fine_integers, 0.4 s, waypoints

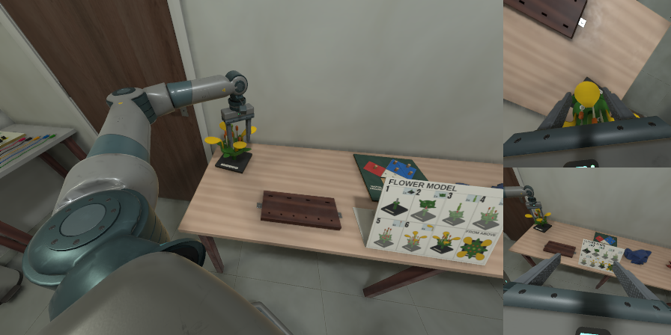R 352 -358 1479, 63 46 -62, 60 -80 2, 128. L 585 507 1052, 1 0 -100, -91 41 -1, 76. Base. Head 39 44. Camera 117 52 1514, 55 45 -70, 63 -77 0
35222,-35831,147939,-24790,-8490,-12040,12800,58451,50727,105222,-17061,26305,-49,7579,0,0,0,6857,7688

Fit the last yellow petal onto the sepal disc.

35210,-35845,147933,-24785,-8496,-12058,12800,58637,50446,108886,-23734,20261,-1766,7578,0,-2,0,6854,7687
